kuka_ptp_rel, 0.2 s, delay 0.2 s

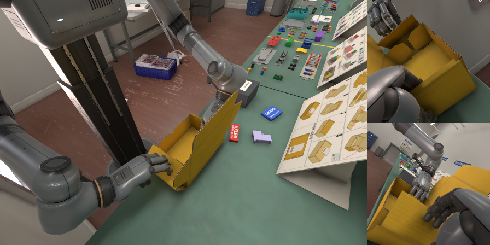R joints -8 23 -4 106 84 -72 -75, 438 -153 894, 13 45 -88, 24 85 47, 50, tips 17 13 124, 27 80 125, 6 80 124, -16 80 121. L joints 11 30 -31 95 65 -70 -64, 458 120 824, 0 -1 -100, 0 100 -1, 3, tips 16 -42 123, 25 -62 124, 6 -63 124, -14 -63 121. Torso joints 788. Base. Camera 664 -266 1347, -45 51 -73, 80 60 -6

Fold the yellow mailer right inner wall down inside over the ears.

R: PTP_REL {A1 4.89, A2 -1.96, A3 -0.23, A4 -9.21, A5 5.40, A6 -4.60, A7 -6.60}
R: GRIP(50.5)
L: GRIP(0.0)
